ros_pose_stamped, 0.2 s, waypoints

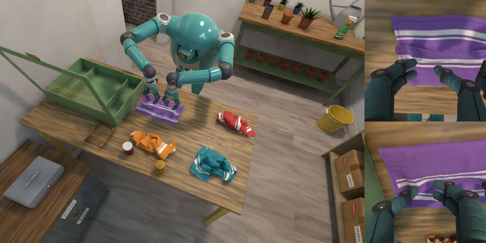R 559 -85 68, 0 1 -100, -1 100 1, 25, tips 0 -21 145, 12 22 146, -12 21 147. L 552 51 71, 0 0 -100, 2 -100 0, 30, tips 0 24 145, 12 -23 147, -12 -23 147. Base. Camera 1294 332 1021, -56 -14 -81, -37 92 9
right_pose: {position: {x: 0.5591, y: -0.0848, z: 0.0684}, orientation: {x: 0.004, y: -1.000, z: -0.005, w: 0.002}}
right_gripper: {position: 0.0255}
right_thumb: {thumb_x: 0.0000, thumb_y: -0.0212, thumb_z: 0.1453}
right_index: {index_x: 0.0115, index_y: 0.0217, index_z: 0.1462}
right_middle: {middle_x: -0.0115, middle_y: 0.0211, middle_z: 0.1465}
left_pose: {position: {x: 0.5518, y: 0.0506, z: 0.0707}, orientation: {x: -1.000, y: -0.011, z: 0.000, w: 0.000}}
left_gripper: {position: 0.0299}
left_thumb: {thumb_x: 0.0000, thumb_y: 0.0241, thumb_z: 0.1453}
left_index: {index_x: 0.0115, index_y: -0.0230, index_z: 0.1466}
left_middle: {middle_x: -0.0115, middle_y: -0.0227, middle_z: 0.1466}
base: {forward: 0.0000, left: 0.0000, turn_left: 0.000}

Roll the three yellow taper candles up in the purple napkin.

right_pose: {position: {x: 0.5403, y: -0.0814, z: 0.0628}, orientation: {x: 0.004, y: -1.000, z: -0.006, w: 0.004}}
right_gripper: {position: 0.0171}
right_thumb: {thumb_x: 0.0000, thumb_y: -0.0157, thumb_z: 0.1439}
right_index: {index_x: 0.0115, index_y: 0.0176, index_z: 0.1453}
right_middle: {middle_x: -0.0115, middle_y: 0.0156, middle_z: 0.1454}
left_pose: {position: {x: 0.5345, y: 0.0472, z: 0.0656}, orientation: {x: -1.000, y: -0.011, z: 0.001, w: -0.001}}
left_gripper: {position: 0.0152}
left_thumb: {thumb_x: 0.0000, thumb_y: 0.0176, thumb_z: 0.1434}
left_index: {index_x: 0.0115, index_y: -0.0178, index_z: 0.1452}
left_middle: {middle_x: -0.0115, middle_y: -0.0174, middle_z: 0.1452}
